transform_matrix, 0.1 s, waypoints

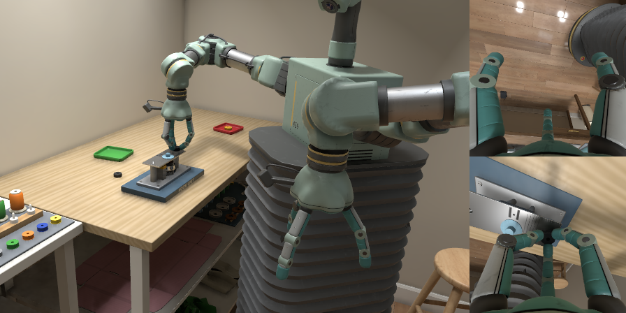R 382 -301 107, 0 0 -100, -76 -65 0, 18, tips 0 -16 145, 16 7 145, -15 9 146. L 280 427 175, 0 0 -100, 0 -100 0, 142, tips 0 82 147, 71 -41 147, -71 -41 147. Base. Camera 599 954 555, -29 -89 -35, -96 29 6
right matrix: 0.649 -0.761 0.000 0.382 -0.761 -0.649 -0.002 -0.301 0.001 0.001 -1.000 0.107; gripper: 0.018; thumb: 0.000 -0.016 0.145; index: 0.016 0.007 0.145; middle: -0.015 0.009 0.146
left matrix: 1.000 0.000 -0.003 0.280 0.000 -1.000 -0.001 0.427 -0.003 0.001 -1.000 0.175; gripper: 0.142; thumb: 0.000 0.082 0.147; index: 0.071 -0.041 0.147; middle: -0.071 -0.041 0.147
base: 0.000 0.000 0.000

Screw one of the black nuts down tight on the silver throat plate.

right matrix: -0.343 -0.939 -0.001 0.381 -0.939 0.343 -0.001 -0.300 0.001 0.001 -1.000 0.107; gripper: 0.003; thumb: 0.000 -0.008 0.141; index: 0.001 0.002 0.138; middle: 0.000 -0.001 0.137
left matrix: 1.000 0.000 -0.001 0.280 0.000 -1.000 -0.001 0.428 -0.001 0.001 -1.000 0.175
